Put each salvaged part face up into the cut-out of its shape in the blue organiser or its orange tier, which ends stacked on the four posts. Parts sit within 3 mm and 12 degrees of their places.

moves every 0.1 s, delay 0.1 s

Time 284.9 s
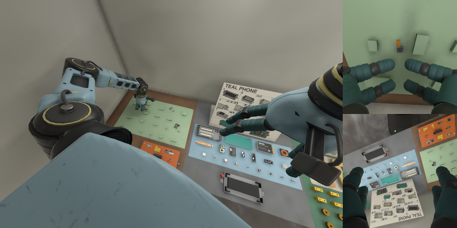C557 R540557271500600500420500560112t519434631i519566631m481566631r481434631e601516226 L442671379483599503481500402012t519514609i519486609m481486609r481514609e418564332

L499522499
L499517499t500495500i500505500m500505500r500495500
L499510499
L499506499t500495500m500505500r500495500
Lt500495500i500505500m500505500r500495500
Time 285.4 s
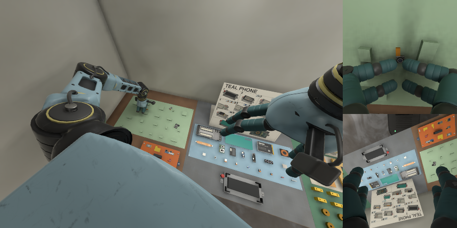C557 R540557271500600500420500560112t519434631i519566631m481566631r481434631e601516226 L441679379483599503481500402004t519510609i519489609m481489609r481510609e423568332

Lt500495500i500505500m500505500r500495500
Lt500500499i500500501m500505500
L500500499t500498497i500503497m500501498r500499498
L500500499500500501500t500496496i500506495m500503496r500497496
Lt500495496i500508494m500505494r500494494
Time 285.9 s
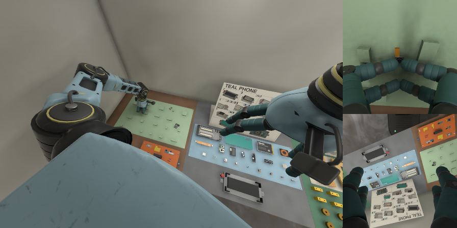C557 R540557271500600500420500560112t519434631i519566631m481566631r481434631e600516226 L441679379483599503481500402002t519509609i519490609m481493609r481507609e423569333

L500497499
L501495498
L500490498m500504497r500496497
L500487498
L500488498
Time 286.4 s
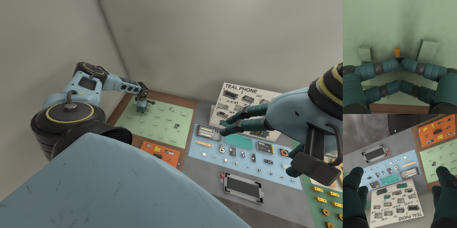C557 R540557271500600500420500560112t519434631i519566631m481566631r481434631e601516226 L441678379483598503481500402002t519508609i519490609m481494607r481506607e423568333

hold
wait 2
L500499499
hold
L500498498
L502495494500498500500
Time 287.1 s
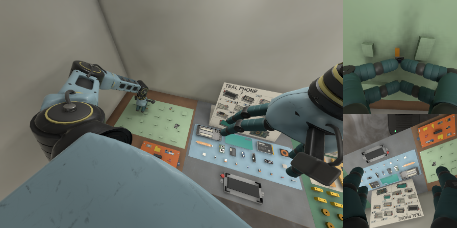C557 R540557271500600500420500560112t519434631i519566631m481566631r481434631e601516226 L441676379483598503481500402002t519508609i519490609m481494607r481506607e421566332

L504491487500495500500
L509490471500489500500
L514491456500483500500
L520491439500477500500
L524491427500472500500
